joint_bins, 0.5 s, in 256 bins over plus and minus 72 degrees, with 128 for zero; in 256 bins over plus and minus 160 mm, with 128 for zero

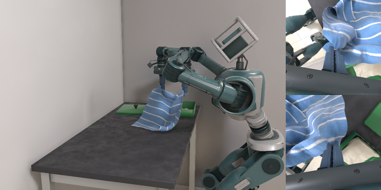R joints 124 25 -104 86 -60 93 5, 467 -98 999, 1 1 -100, 80 -59 0, 2. L joints 113 18 -77 108 117 -101 -31, 314 11 1000, 0 -1 -100, 80 -59 0, 2. Torso joints 247. Base. Camera 95 1590 1300, 28 -94 -20, -96 -28 -1

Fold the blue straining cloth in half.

146 132 129 138 143 135 171 11 147 145 125 125 146 122 78 0 128 128 128 128
